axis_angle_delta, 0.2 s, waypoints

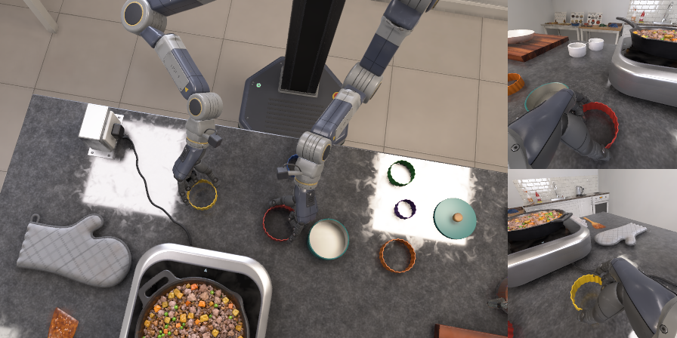R 594 -244 64, 49 42 -76, 65 -76 0, 50, tips 15 3 125, 15 93 126, 7 45 63, -10 42 56, -22 41 51. L 636 -19 32, 33 -49 -81, -82 -57 1, 66, tips 15 9 124, 15 -102 124, 6 -44 74, -10 -40 66, -21 -39 60. Base. Camera 818 -71 1243, -25 -4 -97, -16 99 0

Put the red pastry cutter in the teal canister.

right position: 0.0 0.0 0.0; rotation: -1.00 -0.04 0.01 0.1; gripper: 3.6; thumb: 0.0 1.1 0.0; index: 0.0 -1.1 0.0; middle: 0.0 0.0 0.1; ring: 0.0 0.0 0.0; little: 0.1 0.0 0.0
left position: 0.0 0.0 1.6; rotation: -0.47 -0.87 0.17 0.1; gripper: 5.1; thumb: 0.0 -1.5 0.3; index: 0.0 1.3 0.3; middle: 0.0 0.0 -0.3; ring: 0.0 0.0 -0.3; little: 0.1 0.0 -0.3
base: 0.0 0.0 0.0
